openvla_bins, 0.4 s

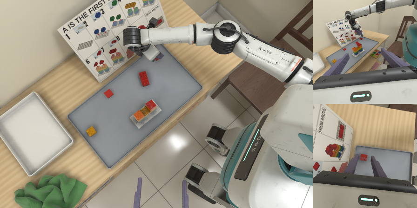R 0 -230 1037, 31 -4 95, 64 75 -18, 48. L 18 251 749, 6 -79 60, 100 5 -3, 128. Camera 1029, 0 -23 -97

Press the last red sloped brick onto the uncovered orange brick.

128 129 139 127 129 140 97 128 128 128 128 128 128 255
